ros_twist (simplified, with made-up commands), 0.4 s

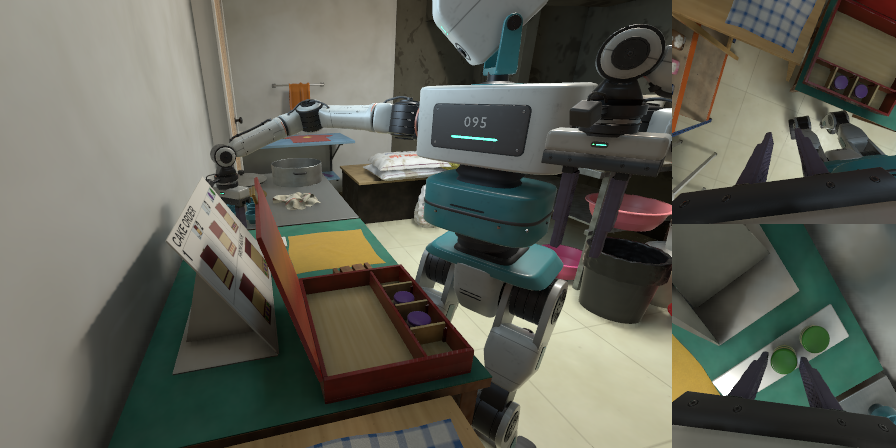R 424 -610 823, 0 0 -100, 31 -95 0, 57. L 270 240 1029, 0 0 -100, 0 -100 0, 40. Base. Camera 854 331 1260, -63 -68 -38, -73 69 -2

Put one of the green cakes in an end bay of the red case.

right_twist: {linear: {x: -0.002, y: -0.001, z: -0.005}, angular: {x: 0.00, y: 0.00, z: 0.00}}
right_gripper: {position: 0.036}
left_twist: {linear: {x: 0.000, y: 0.000, z: 0.000}, angular: {x: 0.00, y: 0.00, z: 0.00}}
left_gripper: {position: 0.040}
cmd_vel: {linear: {x: 0.000, y: 0.000}, angular: {z: 0.000}}
